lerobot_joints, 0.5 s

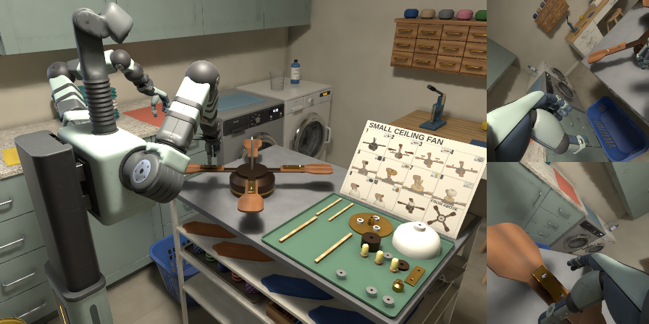R joints 139 -10 37 101 8 -4 -17, 481 93 131, -2 0 -100, 72 69 -2, 81, tips 13 -11 103, 20 89 104, 6 90 105, -8 34 56. L joints 170 62 44 123 79 -9 -28, 426 331 282, 0 0 -100, -99 -17 0, 48, tips 13 -9 104, 17 -70 106, 4 -70 105, -10 -71 103. Torso joints 727. Base. Camera -320 -923 712, 63 66 -42, 72 -69 -1
{"right_j1.pos": 139.0, "right_j2.pos": -10.0, "right_j3.pos": 36.8, "right_j4.pos": 101.3, "right_j5.pos": 7.9, "right_j6.pos": -3.6, "right_j7.pos": -17.3, "right_grip.pos": 100, "right_thumb_x.pos": 13.0, "right_thumb_y.pos": -10.9, "right_thumb_z.pos": 103.1, "right_index_x.pos": 19.9, "right_index_y.pos": 89.4, "right_index_z.pos": 104.1, "right_middle_x.pos": 5.5, "right_middle_y.pos": 89.7, "right_middle_z.pos": 105.2, "right_ring_x.pos": -8.2, "right_ring_y.pos": 34.0, "right_ring_z.pos": 55.6, "left_j1.pos": 170.0, "left_j2.pos": 61.8, "left_j3.pos": 43.7, "left_j4.pos": 123.2, "left_j5.pos": 78.7, "left_j6.pos": -8.7, "left_j7.pos": -28.0, "left_grip.pos": 60, "left_thumb_x.pos": 12.7, "left_thumb_y.pos": -9.1, "left_thumb_z.pos": 104.3, "left_index_x.pos": 17.3, "left_index_y.pos": -69.9, "left_index_z.pos": 105.6, "left_middle_x.pos": 3.5, "left_middle_y.pos": -69.5, "left_middle_z.pos": 105.2, "left_ring_x.pos": -10.5, "left_ring_y.pos": -70.6, "left_ring_z.pos": 102.6, "t1.pos": 727.1, "forward.pos": 0.0, "left.pos": 0.0, "turn_left.pos": 0.0}

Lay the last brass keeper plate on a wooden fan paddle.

{"right_j1.pos": 141.5, "right_j2.pos": -9.1, "right_j3.pos": 37.7, "right_j4.pos": 101.2, "right_j5.pos": 8.2, "right_j6.pos": -6.4, "right_j7.pos": -16.9, "right_grip.pos": 97, "right_thumb_x.pos": 12.9, "right_thumb_y.pos": -5.6, "right_thumb_z.pos": 104.7, "right_index_x.pos": 19.9, "right_index_y.pos": 85.6, "right_index_z.pos": 105.2, "right_middle_x.pos": 5.5, "right_middle_y.pos": 86.0, "right_middle_z.pos": 105.7, "right_ring_x.pos": -8.2, "right_ring_y.pos": 33.0, "right_ring_z.pos": 55.5, "left_j1.pos": 170.0, "left_j2.pos": 61.8, "left_j3.pos": 43.6, "left_j4.pos": 123.2, "left_j5.pos": 78.6, "left_j6.pos": -8.7, "left_j7.pos": -28.0, "left_grip.pos": 60, "left_thumb_x.pos": 12.6, "left_thumb_y.pos": -8.8, "left_thumb_z.pos": 104.1, "left_index_x.pos": 17.9, "left_index_y.pos": -70.3, "left_index_z.pos": 104.8, "left_middle_x.pos": 3.3, "left_middle_y.pos": -70.0, "left_middle_z.pos": 105.7, "left_ring_x.pos": -10.4, "left_ring_y.pos": -70.7, "left_ring_z.pos": 102.6, "t1.pos": 727.1, "forward.pos": 0.0, "left.pos": -0.1, "turn_left.pos": 0.0}
